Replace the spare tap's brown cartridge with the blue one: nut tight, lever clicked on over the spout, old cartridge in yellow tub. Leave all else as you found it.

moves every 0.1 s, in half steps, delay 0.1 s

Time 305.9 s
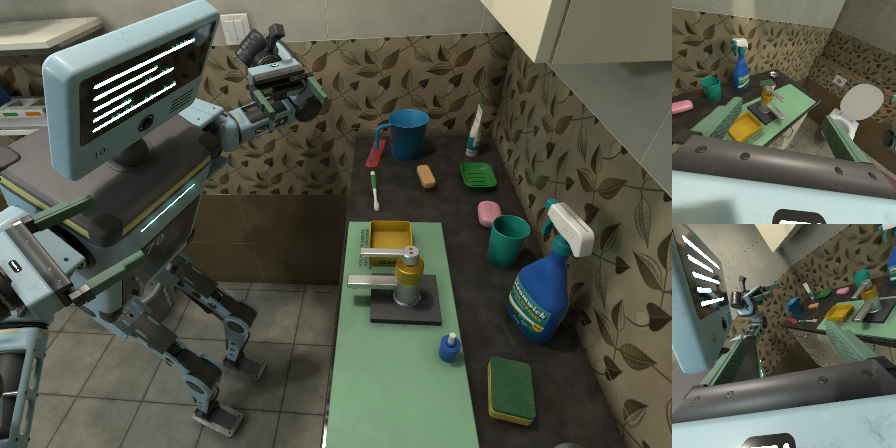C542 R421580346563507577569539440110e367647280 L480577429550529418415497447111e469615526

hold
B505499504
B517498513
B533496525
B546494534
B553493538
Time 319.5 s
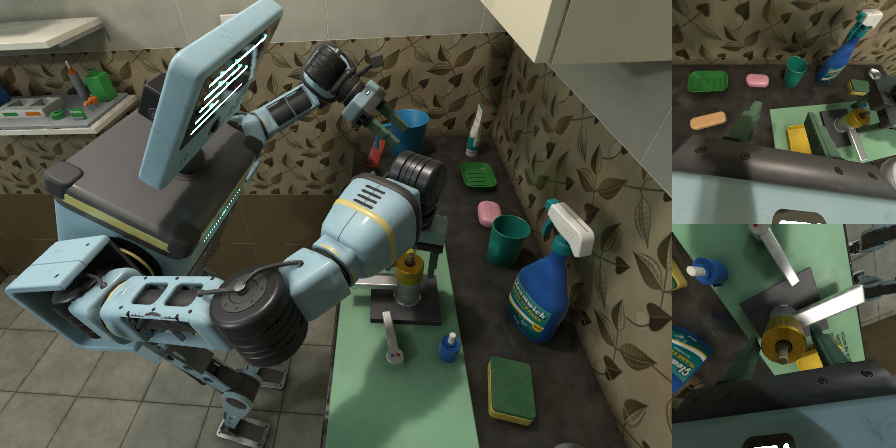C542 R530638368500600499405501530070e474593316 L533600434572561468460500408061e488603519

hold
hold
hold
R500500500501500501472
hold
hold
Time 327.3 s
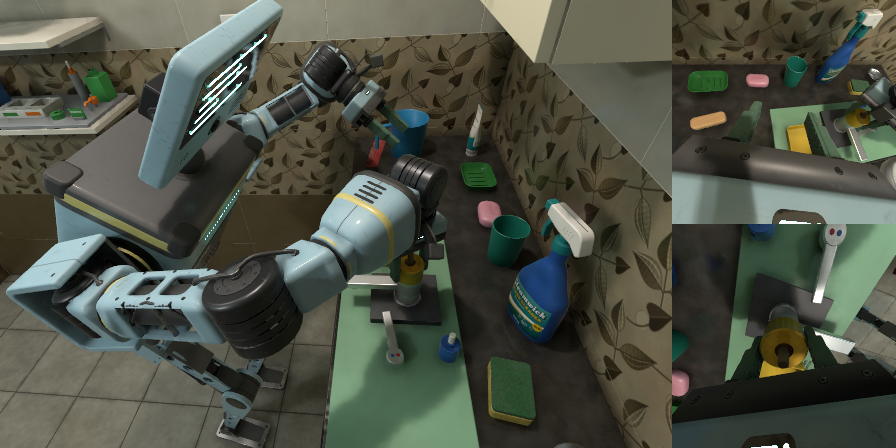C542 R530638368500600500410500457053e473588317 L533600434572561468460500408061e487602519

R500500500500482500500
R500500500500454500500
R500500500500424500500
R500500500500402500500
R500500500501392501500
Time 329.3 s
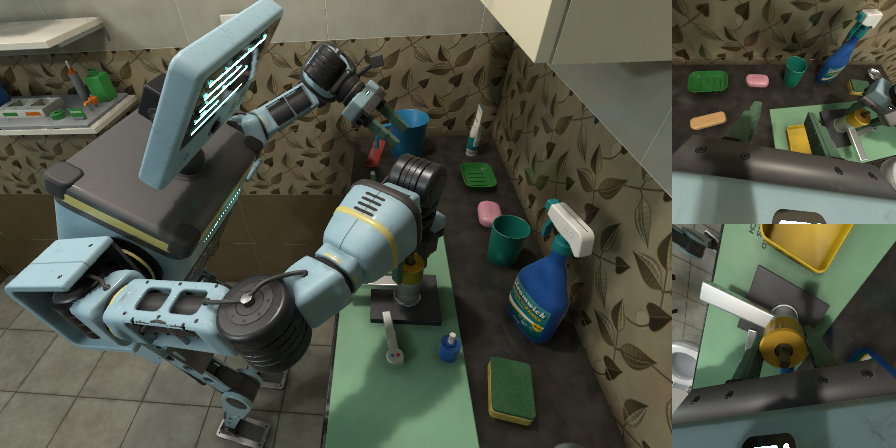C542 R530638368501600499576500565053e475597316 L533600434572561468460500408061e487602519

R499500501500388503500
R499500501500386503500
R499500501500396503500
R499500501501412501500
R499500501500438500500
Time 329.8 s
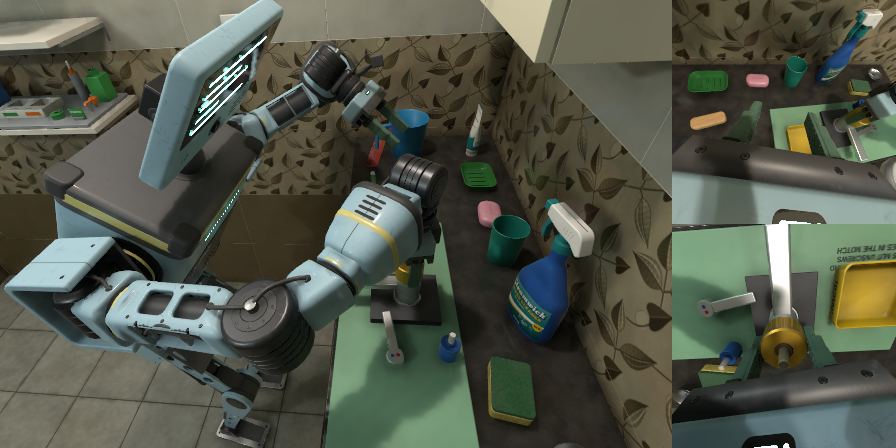C542 R530638368500600500477500597053e475599316 L533600434572561468460500408061e487602519

R500500500500470500500
hold
hold
hold
R500500500500500500510
R500500500500500500509
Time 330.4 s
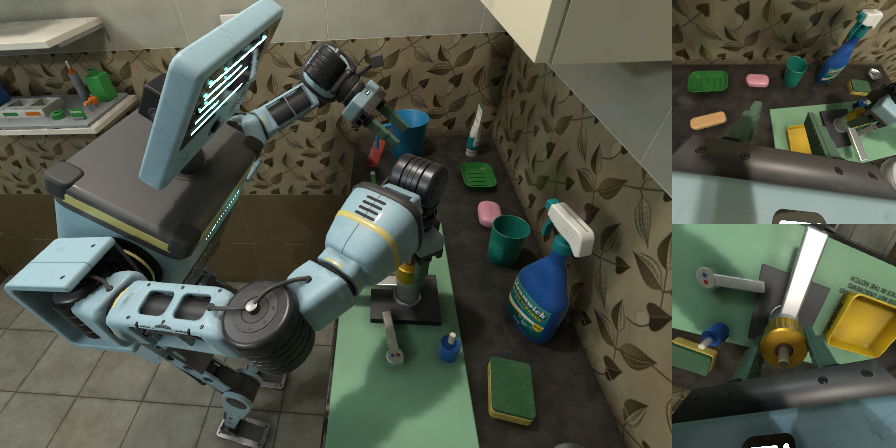C542 R530638368500600500457500590053e475600316 L533600434572561468460500408061e487602519

hold
hold
R500500500500518500500
R500500500500548500500e499494499
R500500500500576500500 Le501502499
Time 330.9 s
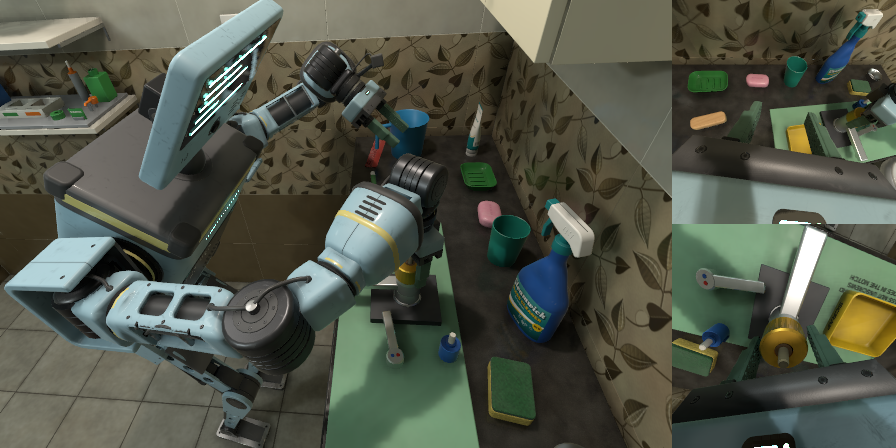C542 R530638368500600500462500592062e475600316 L533600434572561468460500408061e487602519

R500500500500596500500e499488501
R500504500499610501500
R500496500500614500500
R497498500500614500500
R499500499500614500500
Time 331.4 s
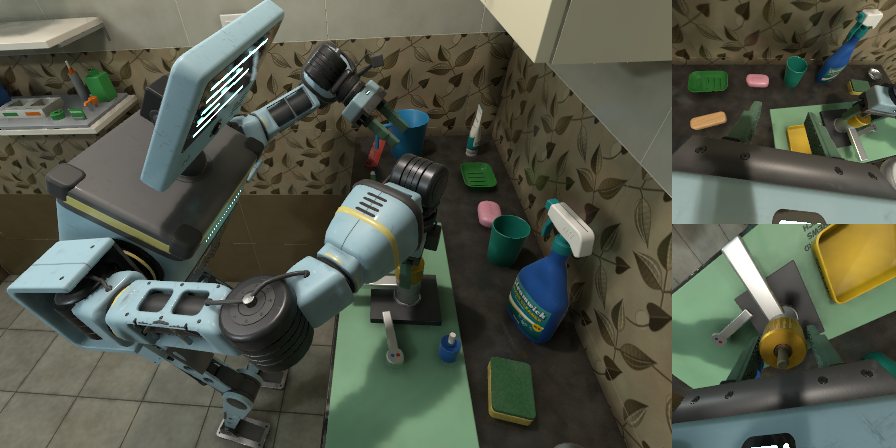C542 R530638368500600500556500583062e475597316 L533599434572561468460500408061e488603518

R500500500500612500500
R500500500500612500500
R500500500500614500500
R500500500500612500500
R500500500500612500500
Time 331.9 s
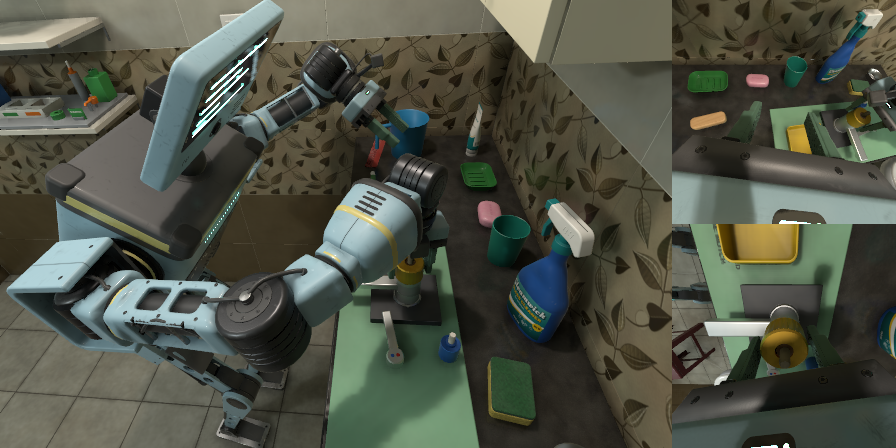C542 R530638368500600500600500492062e474596316 L533600434572561468460500408061e488603518

R500500500499612501500
R500500500499614501500
R500500500500614500500e497484500
R500500500499612499500
R500500500499612499500
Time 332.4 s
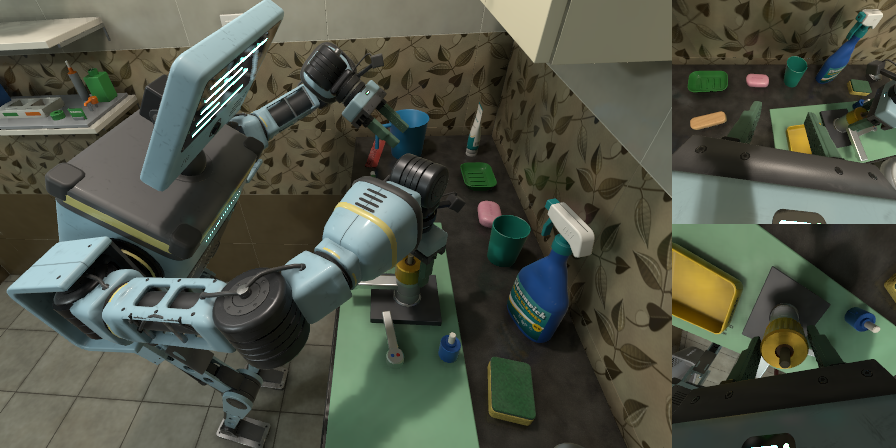C542 R530638368499600500552500415062e474594316 L533600434572561468460500408061e487603519

R500502500500612500500
R500500500500614500500
R500500500500612500500
R500500500500612500500
R500500500500604500500
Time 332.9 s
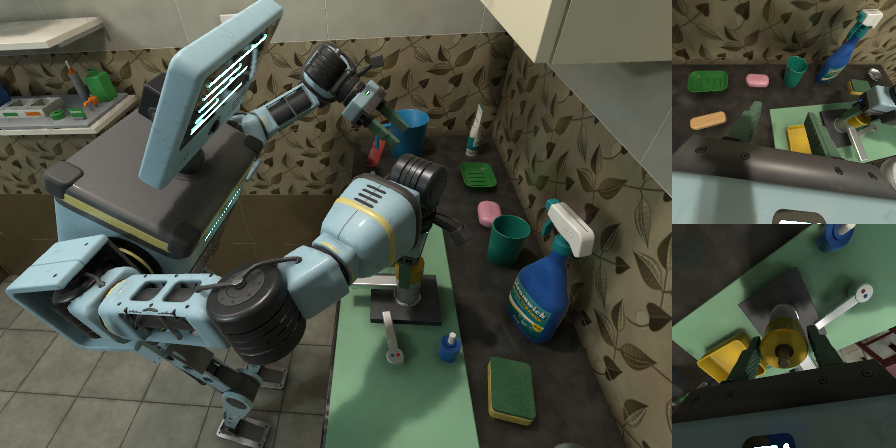C542 R530638368500600500452500412062e473591316 L533600434572561468460500408061e487603519

R500500500500592500500
R500500500499562501500
R500500500499528501500
hold
hold
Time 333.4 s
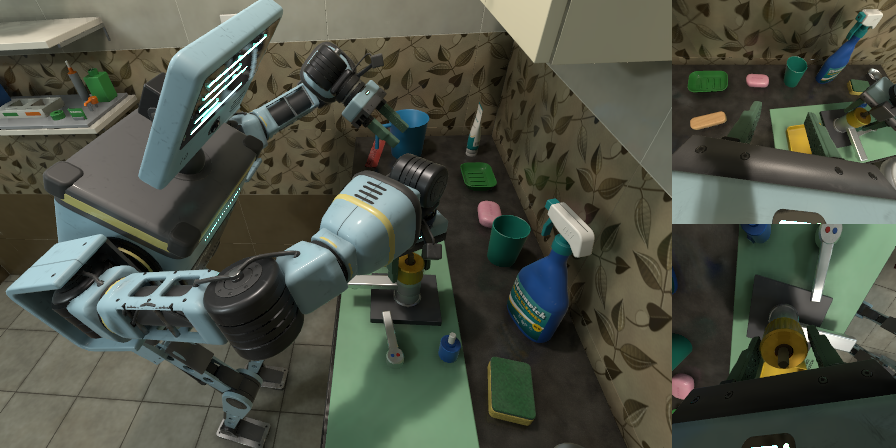C542 R530638368500600499408500462062e473589317 L533600434572561468460500408061e487603519

R500500500500500500480
hold
hold
hold
R500500500500494500500
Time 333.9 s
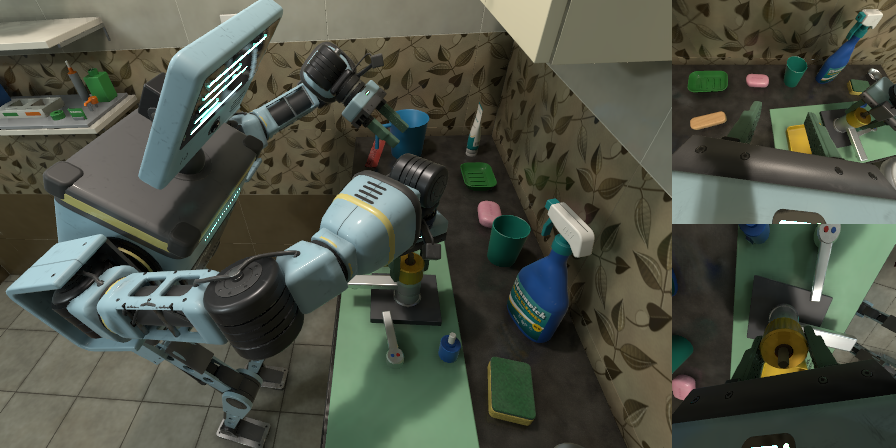C542 R530638368500600499407499462054e473589317 L533600434572561468460500408061e487603519

R500500500503468500500e499496499
R500500500503436500500
R500500500500412500500
R500500500501394499500
R500500500501386499500
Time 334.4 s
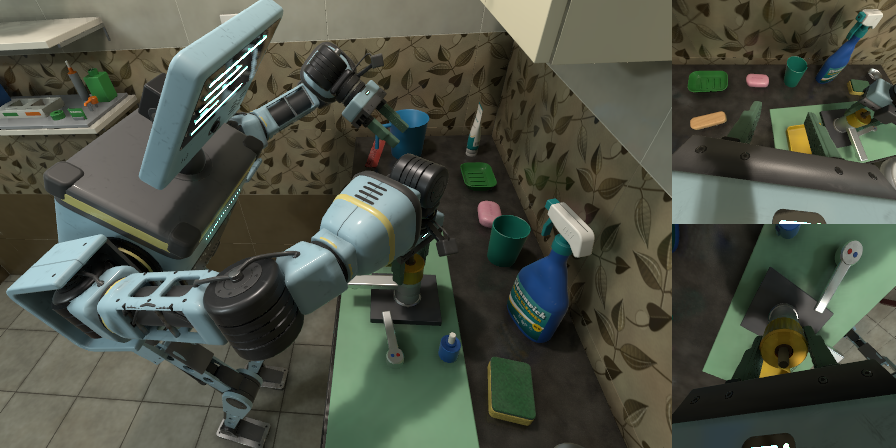C542 R530638368500600500438500421054e473590316 L533600434572561468460500408061e487603519

R500500500501386499500
R500500500501386499500
R501500501503386500500
R501500501503386500500
R501500501503386500500
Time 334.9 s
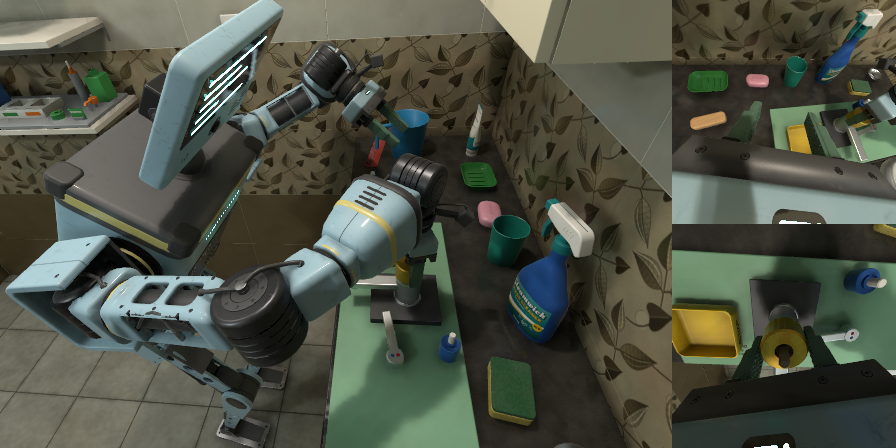C542 R530638368500600499528499404054e474593316 L533600434572561468460500408061e487603519

R500500500503386500500e500502497
R500500500503386500500
R500500500503386500500
R500500503503386500500
R500500503501384501500
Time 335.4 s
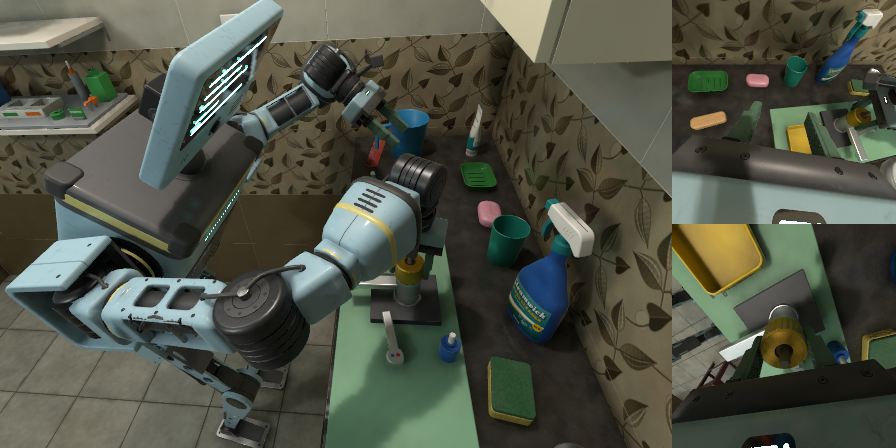C542 R530638368500600499597499477054e474595316 L533600434572561468460500408061e487603519

R499500501501386501500
R500500500501388501500
R500500500501386501500
R499500501501384501500
R499500501500386500500
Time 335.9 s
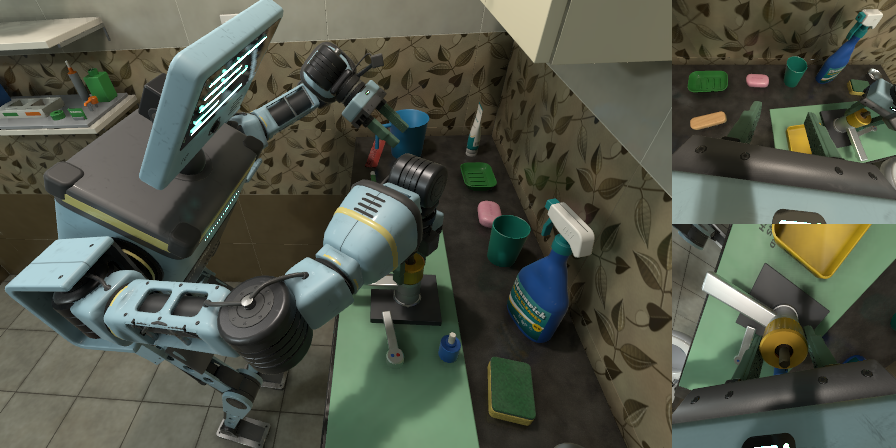C542 R530638368500600500559500581054e475598316 L533600434572561468460500408061e487603519

R499500501500386500500e501502501
R500500500500388500500
R500500500500400500500
R500500500500422500500
R500500500500454500500
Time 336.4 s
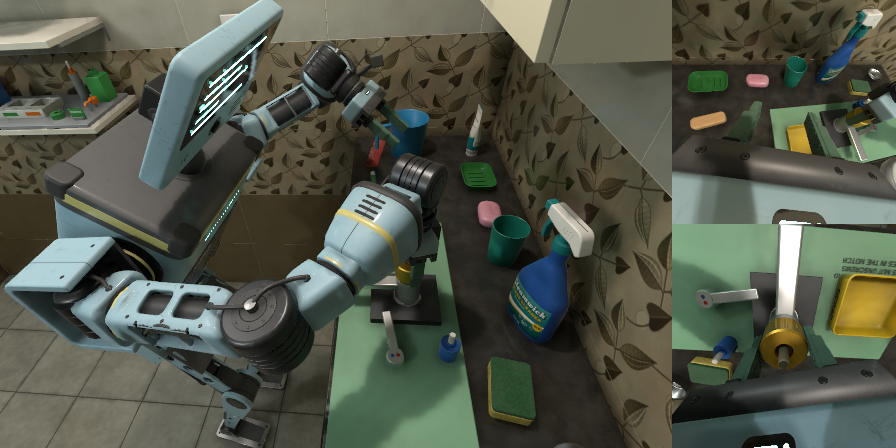C542 R530638368500600500466500594053e475599316 L533600434572561468460500408061e487603519

hold
hold
hold
R500500500500500500510
R500500500500500500509
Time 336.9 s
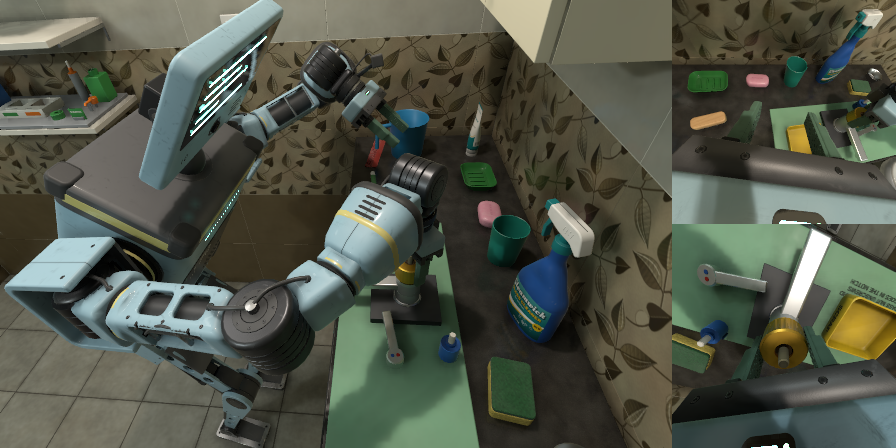C542 R530638368500600500454500589053e475599316 L533600434572561468460500408061e487603519

hold
hold
R500500500500518500500
R500500500500546500500
R500500500500576500500
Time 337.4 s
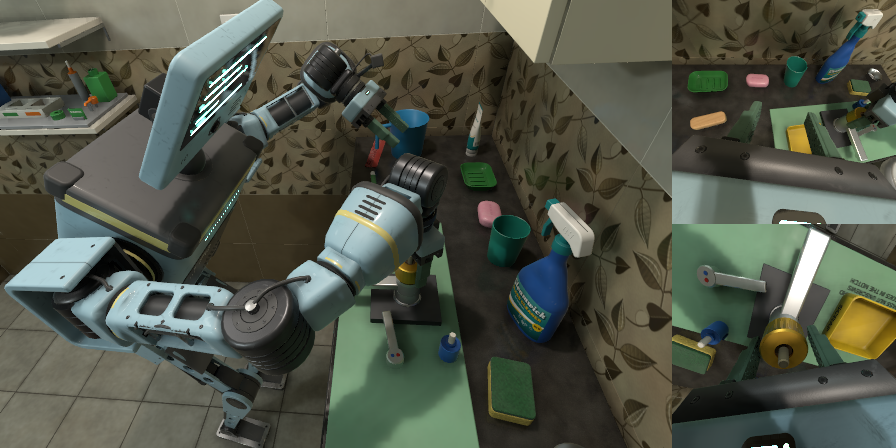C542 R530638368500600500458500591062e475599316 L533600434572561468460500408061e487603519

R500500500500598500500
R500500500500608500500e499486501
R500500500500610500500
R500498500500612500500
R500498500500612500500
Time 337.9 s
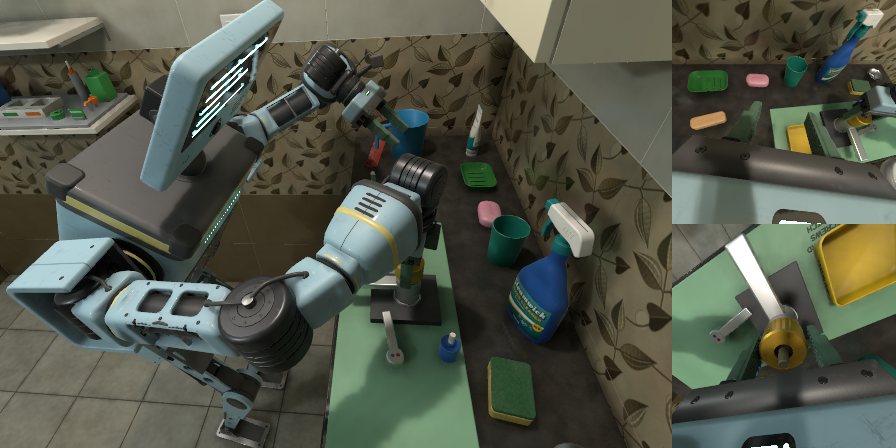C542 R530638368500600500543500590062e475597316 L533600434572561468460500408061e488603518

R500500500500612500500
R500502500500612500500
R500502500500612500500
R500500500501612501500
R500498500501612501500
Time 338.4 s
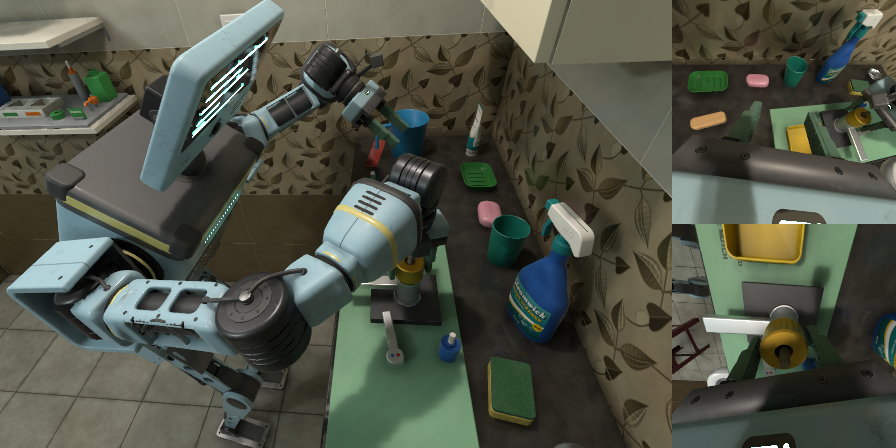C542 R530638368500600500600500509062e474596316 L533600434572561468460500408061e488603518

R500500500500614500500
R500500500499612501500
R500500500499612501500
R500500500500612500500
R500500500500612500500e496484498
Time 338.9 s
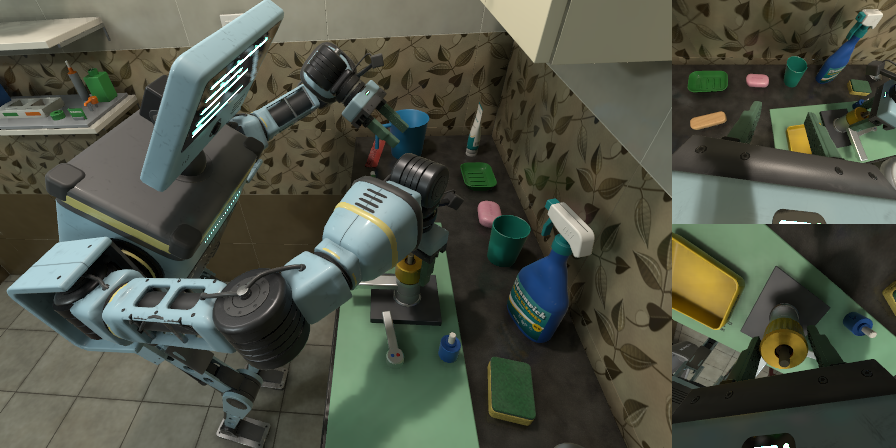C542 R530638368499600500558500419062e474594316 L533600434572561468460500408061e488603518

R500500500500612500500
R500500500500612500500
R500502500499612501500
R500498500499614501500
R500500500500604500500
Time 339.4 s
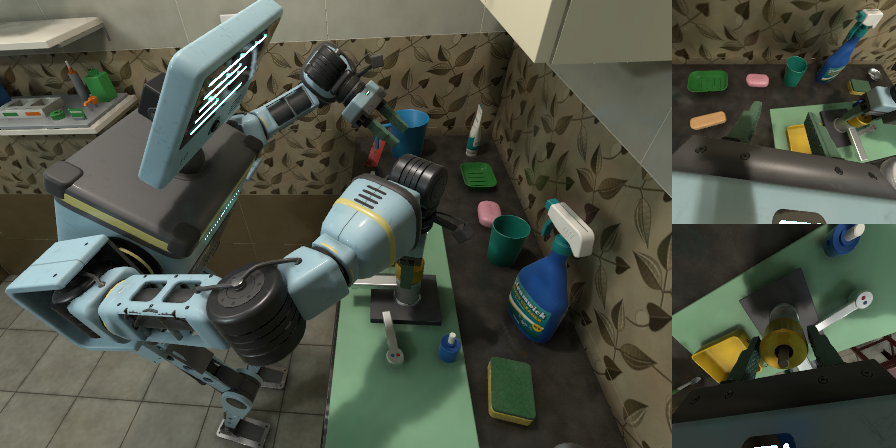C542 R530638368500600500450500413062e473590316 L533600434572561468460500408061e487603519

R500500500500590500500
R500500500500562500500
R500500500500530500500
hold
hold
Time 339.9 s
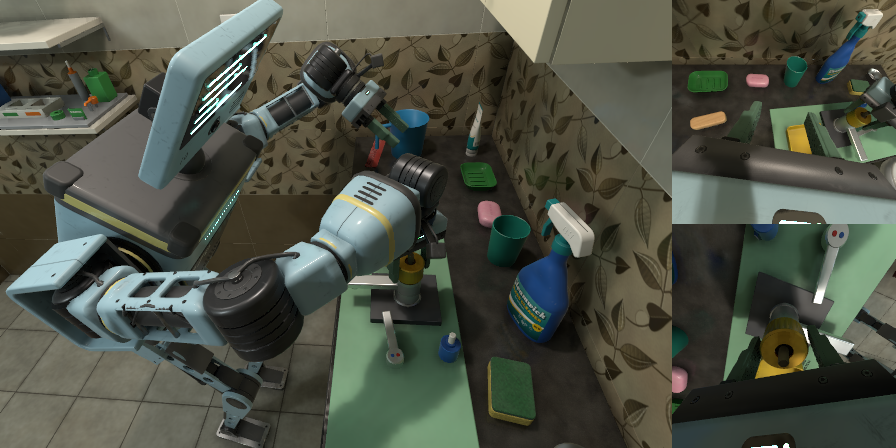C542 R530638368500600500411500455062e473589316 L533600434572561468460500408061e487603519

R500500500500498500480
hold
hold
hold
R500500500500496500500
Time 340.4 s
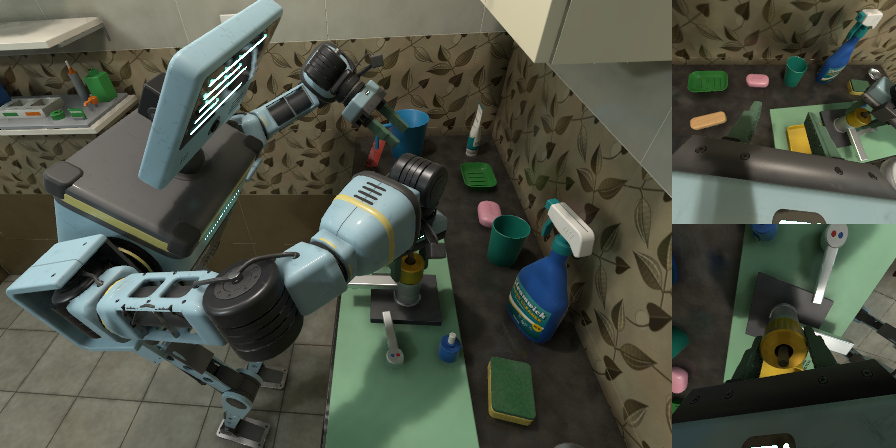C542 R530638368500600500411500454054e473589316 L533600434572561468460500408061e487603519

R500500500500470500500
R500500500500438500500
R500500500500412500500
R500500500500396500500e503508500
R500500500500390500500
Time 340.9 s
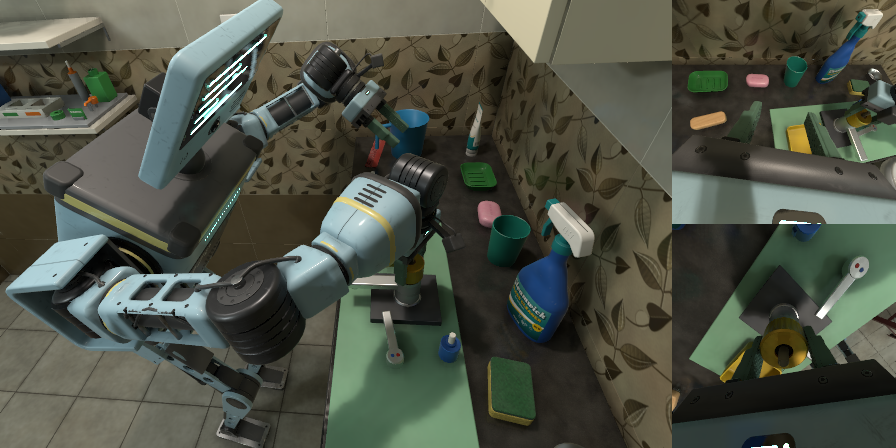C542 R530638368500600500444500417054e473591316 L533600434572561468460500408061e487603519

R500500500500388500500
R500500500500388500500
R500500500500388500500
R500500500500388500500
R500500500501388499500e501504499
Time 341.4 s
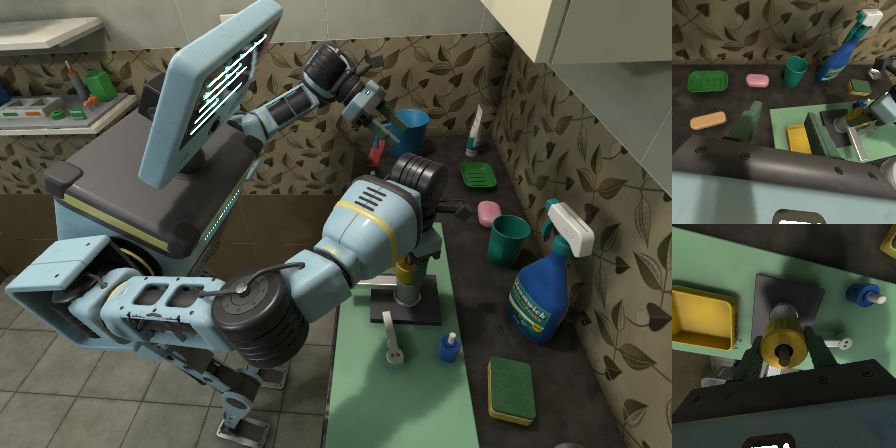C542 R530638368500600500543500410054e474593316 L533600434572561468460500408061e487603519

R500500500501388499500
R500500500501388499500
R500500500501388499500
R500500500501388501500
R500500500501388501500
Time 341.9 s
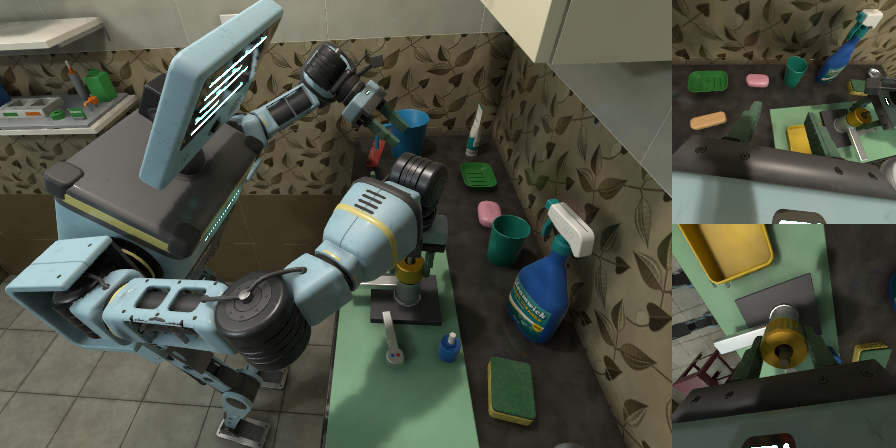C542 R530638368500600500600500502054e475596316 L533600434572561468460500408061e487603519

R500500500501390501500
R500498500501388501500
R500496500501388501500e501502501
R500494500501388501500
R500492500501390501500
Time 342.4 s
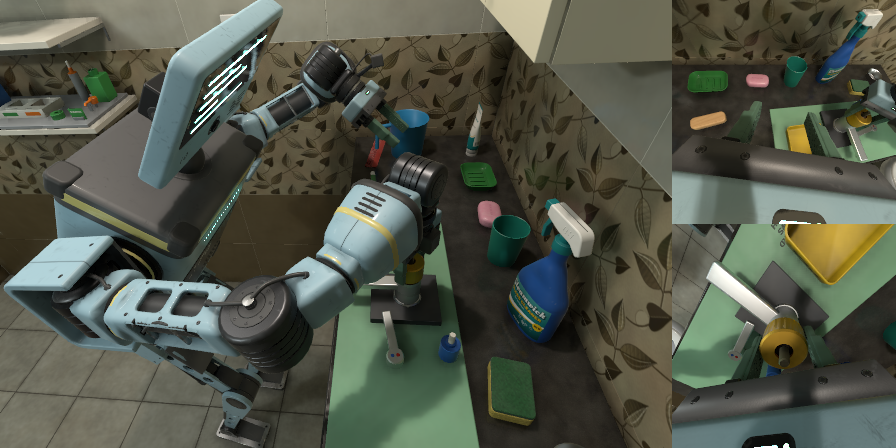C542 R530637368500600500549500587054e475598316 L533599434572561468460500408061e487602519

R500490500500404500500
R499492501500422500500
R499498501500454500500
R500500500500482500500
hold
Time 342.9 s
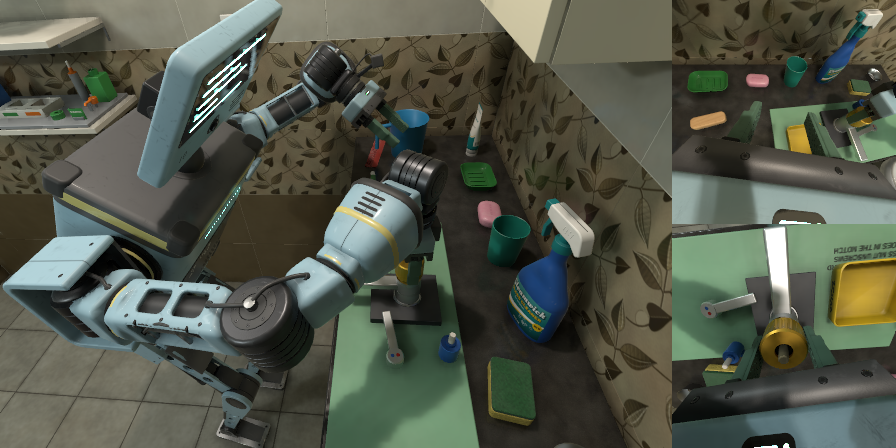C542 R530636368500600500494500600054e475598316 L533600434572561468460500408061e487602519

hold
R500472500
R500444500500504500500e492454512
R499422499500516500500e487438515
R496422490500534500500e484436512
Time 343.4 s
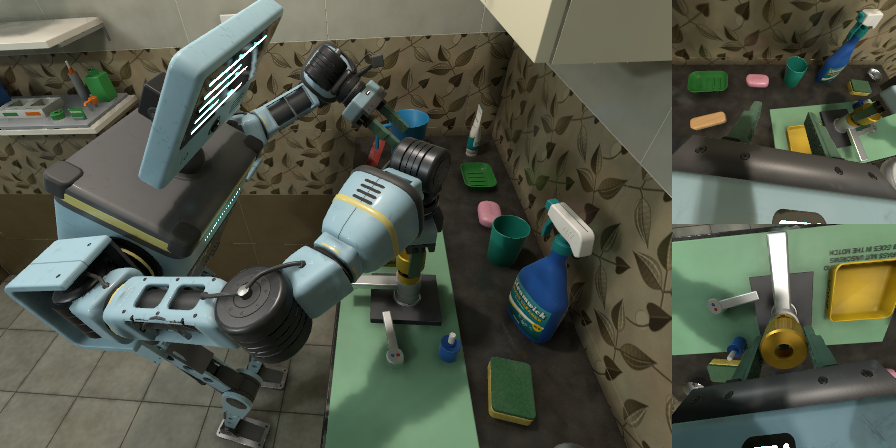C542 R530629368500600500496500600054e475594317 L533600434572561468460500408061e487603519

R497440473500554500500e476442495
R493464452500572500500
R489488429500582500500
R485504413500586500500
R484512403500588500500
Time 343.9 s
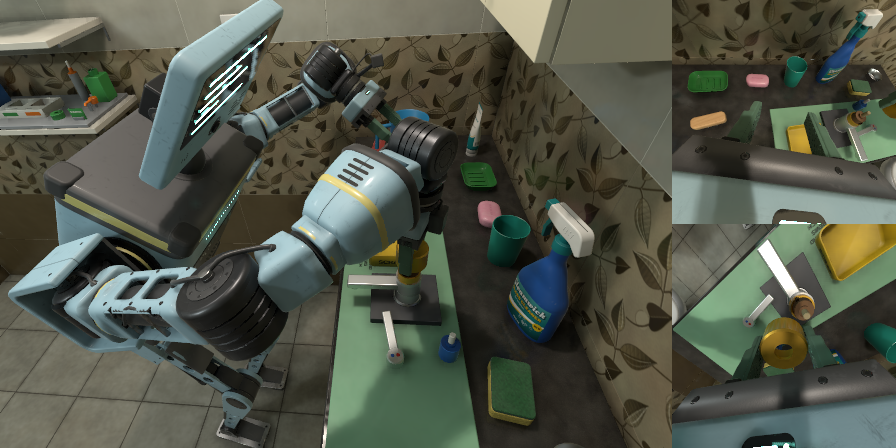C542 R528618356500600500554500584054e469582313 L533600434572561468460500408061e487603519

R484516400500590500500
R484516400501590501500
R485518402501588501500e458502440
R485526407499588501500
R486538417499586501500
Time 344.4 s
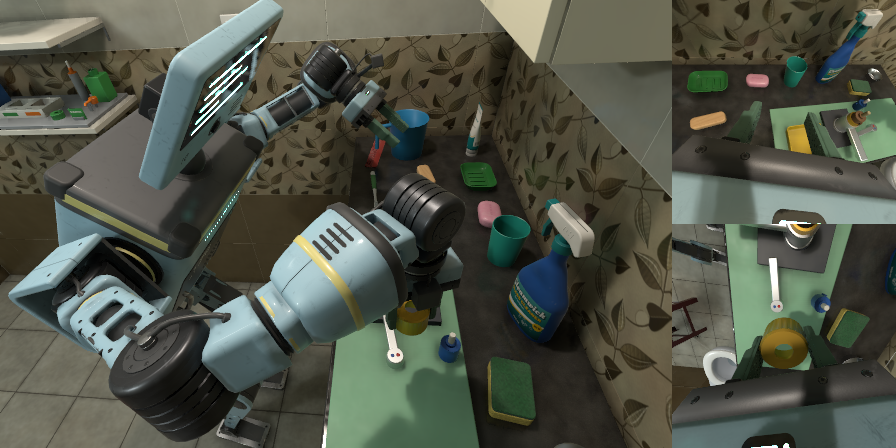C542 R523624327500600500600500509054e456584291 L533600434572561468460500408061e487603519

R490558436500580500500
R493576454500574500500
R495588477499560501500
R499590493500544500500
R500584500500522500500
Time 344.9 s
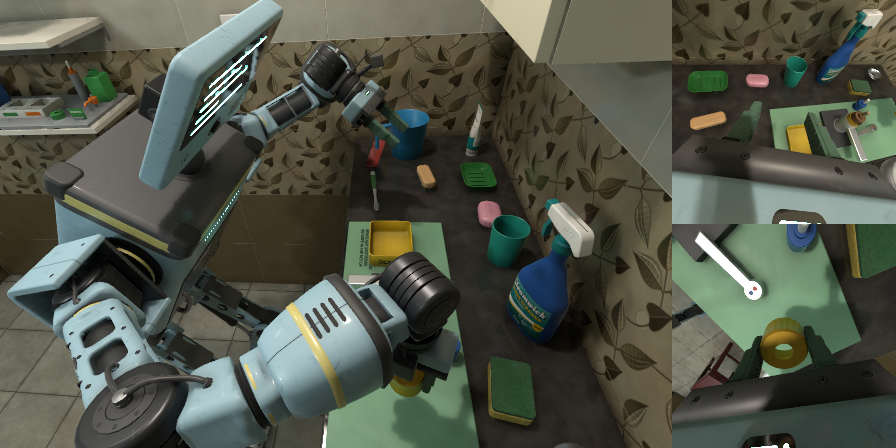C542 R521642316499600500588500453054e452591283 L533600434572561468460500408061e487603519

R500572500500508500500
R500554500
R500538500
R500524500
R500518500
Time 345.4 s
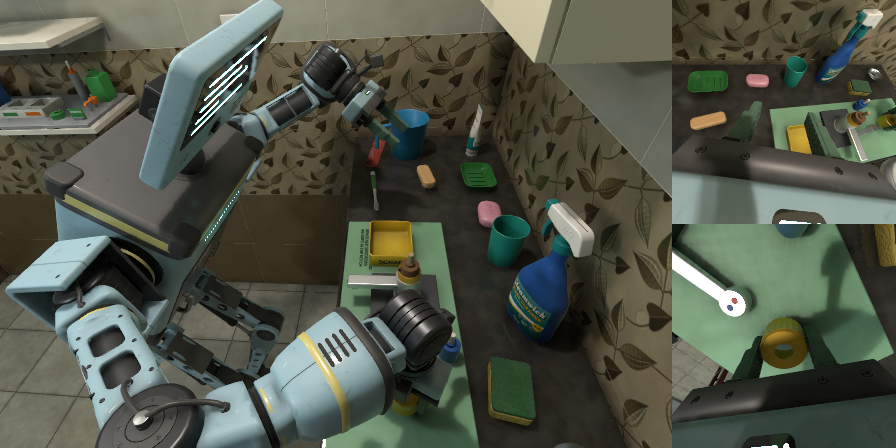C542 R521658316499600500585501447054e453599281 L533600434572561468460500408061e487603519

R500508500
hold
hold
R499502501500500500517
hold
hold
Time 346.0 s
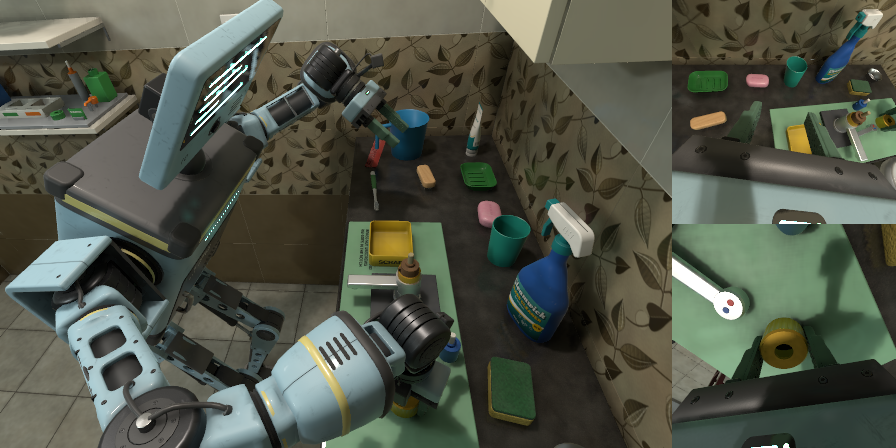C542 R521660316500600500585500447065e453600281 L533600434572561468460500408061e487603519

hold
R500484500
R500454500
R500426500
R500408500
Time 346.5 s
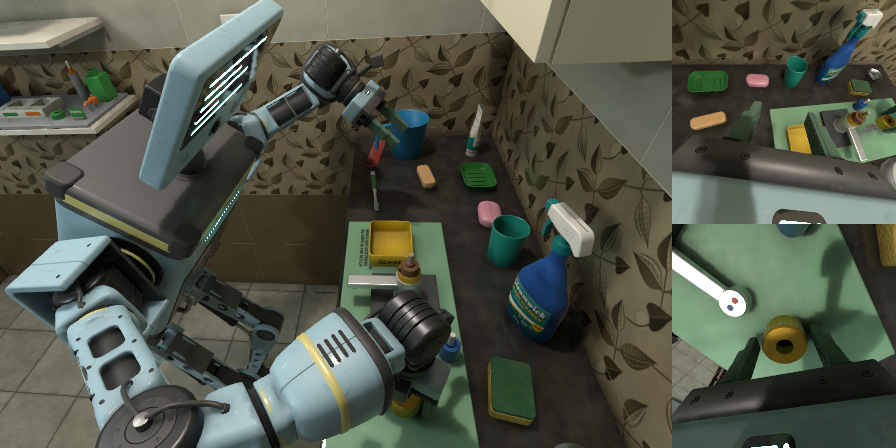C542 R521655316500600500585500447071e452599281 L533600434572561468460500408061e487603519

R501398501500506500500
R501394507500516497500e497448517
R501406518502528490500
R502428534502536482500
R504454551505540473500
